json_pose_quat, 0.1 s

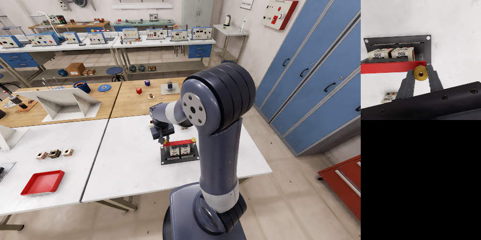R 391 180 171, 0 0 -100, -24 97 0, 27. Base. Head -8 48. Camera 19 143 750, 66 -9 -74, -14 -99 0
{"arm": {"position": [0.391, 0.180, 0.171], "rotation": [0.002, 0.122, -0.992, 0.000], "gripper": 0.027}, "base": [0.000, 0.000, 0.000], "head": [-0.139, 0.836]}

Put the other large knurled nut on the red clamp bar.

{"arm": {"position": [0.389, 0.179, 0.171], "rotation": [0.002, 0.122, -0.993, 0.000], "gripper": 0.000}}
